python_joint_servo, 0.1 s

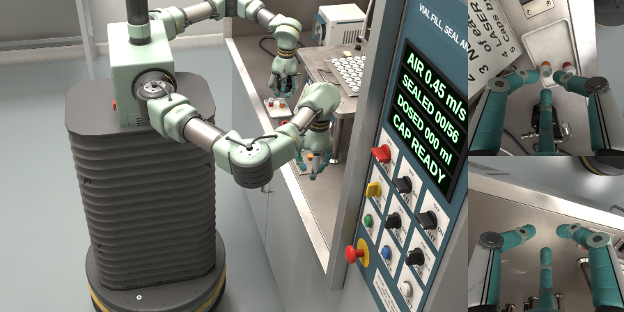R joints 94 65 -83 107 -128 123 106, 449 -372 125, 0 0 -100, 26 96 0, 34, tips 0 -25 147, 22 13 147, -22 12 147. L joints 94 29 -95 96 -120 105 -137, 516 128 69, 0 1 -100, -99 -16 0, 23, tips 0 19 146, 17 -9 147, -17 -10 146. Torso joints 256. Base. Camera -29 -1459 1093, 18 76 -62, 98 -22 1
right.servo_j([1.638, 1.131, -1.455, 1.869, -2.238, 2.143, 1.842])
right.gripper.move(0.034)
right.move_thumb(0.000, -0.025, 0.147)
right.move_index(0.022, 0.013, 0.147)
right.move_middle(-0.022, 0.012, 0.147)
left.servo_j([1.641, 0.513, -1.658, 1.677, -2.100, 1.832, -2.395])
left.gripper.move(0.023)
left.move_thumb(0.000, 0.019, 0.146)
left.move_index(0.017, -0.009, 0.147)
left.move_middle(-0.017, -0.010, 0.146)
torso.move(0.256)
base.move(0.000, 0.000, 0.000)

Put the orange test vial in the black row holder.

right.servo_j([1.638, 1.131, -1.455, 1.868, -2.238, 2.143, 1.842])
right.move_middle(-0.021, 0.013, 0.147)
left.servo_j([1.620, 0.512, -1.662, 1.679, -2.112, 1.815, -2.381])
left.gripper.move(0.022)
left.move_index(0.016, -0.009, 0.146)
